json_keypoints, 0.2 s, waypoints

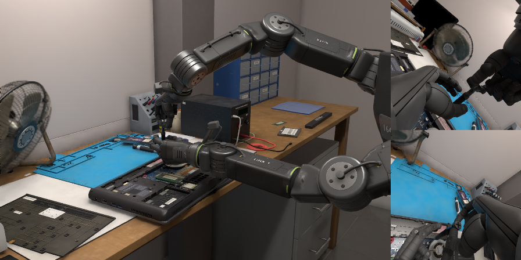R 662 -246 137, 6 -2 -100, 37 -93 4, 3, tips 15 28 89, 15 48 91, 5 38 53, -9 36 47, -18 35 43. L 663 -235 109, 23 -97 0, -97 -23 0, 23, tips 13 -22 105, 20 -57 106, 5 -57 105, -8 -34 55, -18 -33 50. Camera 730 846 450, -14 -95 -28, -99 14 0
{"right": {"points": [654.7, -244.0, 257.1, 657.9, -235.9, 136.8, 666.3, -257.0, 137.8], "thumb": [14.9, 27.6, 89.2], "index": [15.4, 48.3, 90.8], "middle": [5.3, 37.5, 52.9], "ring": [-8.8, 36.4, 47.1], "little": [-18.2, 34.8, 42.5]}, "left": {"points": [635.4, -118.3, 108.9, 641.8, -240.0, 109.4, 683.4, -230.3, 109.5], "thumb": [12.9, -21.8, 104.9], "index": [19.6, -57.4, 105.6], "middle": [5.0, -57.0, 105.2], "ring": [-8.3, -33.9, 55.5], "little": [-18.0, -32.9, 49.9]}}

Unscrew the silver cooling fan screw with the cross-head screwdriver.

{"right": {"points": [655.2, -243.6, 256.7, 659.0, -236.8, 136.5, 666.4, -255.4, 137.4], "thumb": [16.7, 40.9, 82.9], "index": [18.5, 35.2, 83.0], "middle": [5.3, 37.6, 52.9], "ring": [-9.1, 35.8, 46.8], "little": [-17.6, 34.0, 43.1]}, "left": {"points": [635.4, -118.1, 109.1, 641.5, -239.9, 109.6, 683.6, -230.1, 109.7], "thumb": [12.8, -21.9, 104.9], "index": [19.6, -56.5, 105.5], "middle": [5.0, -56.4, 105.2], "ring": [-8.4, -34.5, 55.1], "little": [-17.8, -32.9, 50.0]}}
